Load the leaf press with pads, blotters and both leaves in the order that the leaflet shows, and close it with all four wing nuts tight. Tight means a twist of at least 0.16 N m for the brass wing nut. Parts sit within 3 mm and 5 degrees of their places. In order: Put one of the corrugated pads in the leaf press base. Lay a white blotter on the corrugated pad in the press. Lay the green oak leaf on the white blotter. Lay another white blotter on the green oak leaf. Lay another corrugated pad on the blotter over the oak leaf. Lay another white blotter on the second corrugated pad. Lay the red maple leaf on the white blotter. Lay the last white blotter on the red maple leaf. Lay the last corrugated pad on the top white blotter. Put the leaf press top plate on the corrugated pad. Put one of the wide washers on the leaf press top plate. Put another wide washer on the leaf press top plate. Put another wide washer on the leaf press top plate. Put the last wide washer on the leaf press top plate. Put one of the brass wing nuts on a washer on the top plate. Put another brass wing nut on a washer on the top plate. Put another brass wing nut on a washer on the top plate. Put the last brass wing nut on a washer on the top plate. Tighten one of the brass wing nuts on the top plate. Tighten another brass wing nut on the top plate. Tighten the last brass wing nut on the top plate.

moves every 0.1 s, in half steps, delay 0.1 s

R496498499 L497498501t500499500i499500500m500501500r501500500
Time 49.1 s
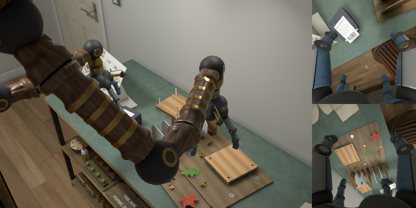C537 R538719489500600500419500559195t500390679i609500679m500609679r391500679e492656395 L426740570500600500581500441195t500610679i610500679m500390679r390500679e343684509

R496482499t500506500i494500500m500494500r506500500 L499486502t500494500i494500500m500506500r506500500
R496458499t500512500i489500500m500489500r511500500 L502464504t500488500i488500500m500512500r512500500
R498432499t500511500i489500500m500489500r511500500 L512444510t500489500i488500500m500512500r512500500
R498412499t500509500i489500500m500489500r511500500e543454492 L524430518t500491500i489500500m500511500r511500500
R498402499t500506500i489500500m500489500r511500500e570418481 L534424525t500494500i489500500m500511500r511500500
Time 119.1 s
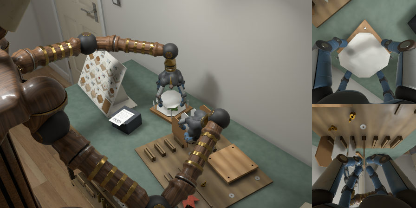C537 R524762543465571561414450509026t500477679i523500679m500523679r477500679e486744423 L507778629499600500428500430136t500580679i578501679m500424679r422501679e403696637

hold
hold
hold
R497508503 L496520501i492498500
R494518506 L496542501
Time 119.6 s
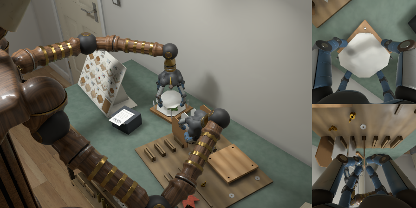C537 R524762543465571561414450509026t500477679i523500679m500523679r477500679e486744423 L507779629500600500428500430136t500580679i578501679m500424679r422501679e403696637

R491524514 L496546501
R487522519 L498536499e512518485
R486518516 L498526499
R489512513t500503500i497500500m500498500r503500500 L496518499
Rt500505500i495500500m500495500r505500500 L496512499
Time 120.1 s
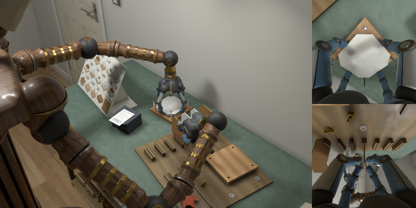C537 R522768547465571561414450509026t500477679i523500679m500523679r477500679e485747425 L507789629500600500428500430136t500580679i578500679m500424679r422501679e403701635

Rt500505500i495500500r505500500 L496508499t500498500i494499500m500505500r506499500
Rt500505500i494500500m500495500r505500500 Lt500499500i498500500m500502500r502500500
Rt500505500i494500500m500495500r505500500 Lt500501500i501500500m500499500r499500500
R496498501t500505500i494500500m500495500r505500500 L497498501t500502500i501500500m500499500r499500500
Rt500506500i494500500m500495500r506500500 Lt500502500i502500500m500498500r498500500
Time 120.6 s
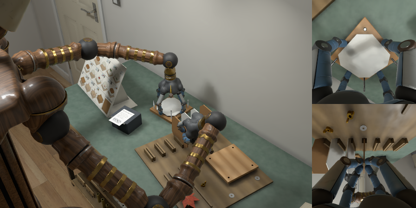C537 R522769548465571561414450509012t500485679i515501680m500516679r484500679e484748426 L507791629500600500428500430138t500581679i579500679m500423679r421501679e403702635

Rt500500499i499499499m500499500r506500500 Lt500503500i502500500m500498500r498500500
Rt500503497i494499496m500495497r505500497 Lt500501500i502500500r498500500
Rt500506496i489499493m499490494r508500494
Rt500510495i485499491m499487492r511501492 Lm500498500r499500500
Ri486499492 Lr499500500
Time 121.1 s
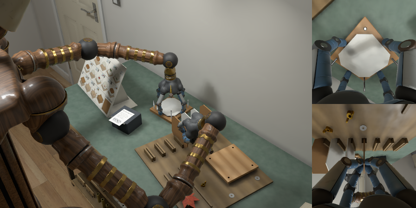C537 R522769548465571561414450509007t500487679i513501679m501514679r487499679e484748425 L507791629500600500428500430142t500583679i581500679m500421679r419501679e403702635

Rt500508496i487498493m499489494
hold
Lm500499500
Lt500499500r499499500
Lm500499500
R498496499 L496494499
R498484499 L496476499
R497468501e515482501 L496454499498502499500t500502500i503500500m500497500r497500500
R496450501e522472499 L489434494486520491500t500504500i505500500m500495500r496500500
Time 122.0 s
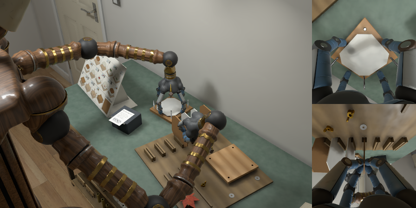C537 R522767548465571561414450509006t500488679i513501679m501513678r488499678e485747425 L507788629500600500428500430143t500582679i581500679m500419679r418500679e403702636

R495438502499502504500e525468502 L479424486474540483500i504500500
R486432521489522519500e530466512 L474418484470548477500
R477434541480542538500i488497493r510502494e533464522 L472420477471550473500
R470446555476552545500 L469424472472550471500
R466456562475554546500 L467426467473548467500e441522536
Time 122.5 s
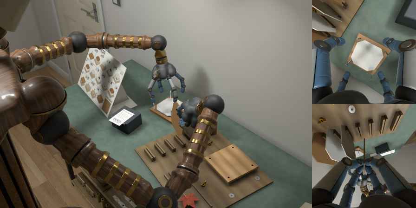C537 R519750554465571561429437532006t500488679i513501679m501513678r488500678e491739427 L502767623515596476407505462151t500586679i585500679m500414679r415500679e389699648

R462464567475552546500 L466428465475546464500e440530532
R461470569475552546500 L464428464475544462500e441544524
R460476571475554546500 L461432459476544460500e445550517
R460480571475554546500 L464438458478542459500
R460482571475554546500 L473452461483532464500
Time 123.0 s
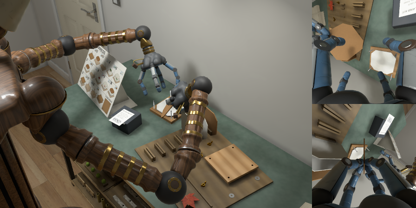C537 R509742572465571561487432572006t500488679i513501679m501513678r488500678e499731437 L494748612530580448406535500151t500586679i585500679m500414679r415500679e371707657

R463484570476552545500e522480552 L481468468488522473500
R469486557481542536500e518480545 L490484482493512485500
R477488541487530525500e512488534
R487492519495516513500e504496518
R494496504t501507496i488496493r510503494
